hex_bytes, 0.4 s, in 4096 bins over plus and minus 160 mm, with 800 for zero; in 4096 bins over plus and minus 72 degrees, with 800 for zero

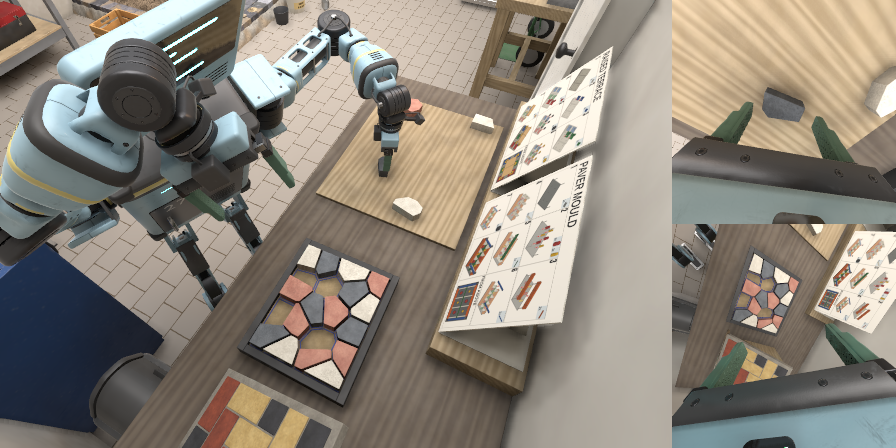R -129 431 342, 36 93 4, 90 -36 23, 110. L 145 851 826, 0 100 0, -5 0 -100, 83. Base. Camera 927, -1 83 56, 100 1 0

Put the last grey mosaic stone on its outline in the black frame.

8008008008008008000008077FF97380080080086A800800800
